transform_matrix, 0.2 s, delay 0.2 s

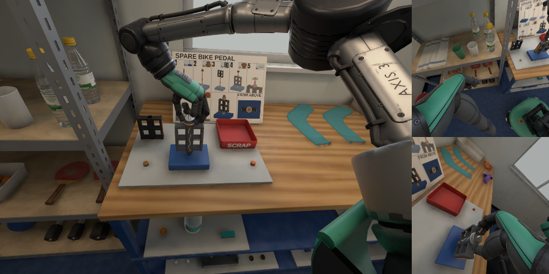R 515 -208 1025, -1 1 -100, -54 -84 0, 27, tips 15 25 125, 24 68 125, 6 67 125, -10 40 66, -22 39 60. L 401 346 1209, -31 -29 -91, -95 13 29, 96, tips 15 12 123, 21 -106 124, 4 -106 125, -13 -107 122, -28 -104 102. Base. Head -28 32. Camera 144 -42 1287, 67 -40 -63, -47 -88 7
right matrix: 0.843 -0.537 -0.010 0.515 -0.537 -0.843 0.005 -0.208 -0.011 0.001 -1.000 1.025; gripper: 0.027; thumb: 0.015 0.025 0.125; index: 0.024 0.068 0.125; middle: 0.006 0.067 0.125; ring: -0.010 0.040 0.066; little: -0.022 0.039 0.060
left matrix: -0.033 -0.949 -0.314 0.401 -0.950 0.128 -0.285 0.346 0.311 0.289 -0.905 1.209; gripper: 0.096; thumb: 0.015 0.012 0.123; index: 0.021 -0.106 0.124; middle: 0.004 -0.106 0.125; ring: -0.013 -0.107 0.122; little: -0.028 -0.104 0.102
base: 0.000 0.000 0.000
head: -0.490 0.551

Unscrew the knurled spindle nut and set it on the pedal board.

right matrix: 0.888 -0.459 -0.013 0.515 -0.459 -0.888 0.004 -0.209 -0.013 0.002 -1.000 1.025; gripper: 0.021; thumb: 0.015 0.024 0.125; index: 0.024 0.062 0.125; middle: 0.006 0.058 0.125; ring: -0.010 0.041 0.066; little: -0.021 0.039 0.059
left matrix: -0.033 -0.949 -0.314 0.401 -0.950 0.128 -0.285 0.346 0.311 0.289 -0.906 1.209
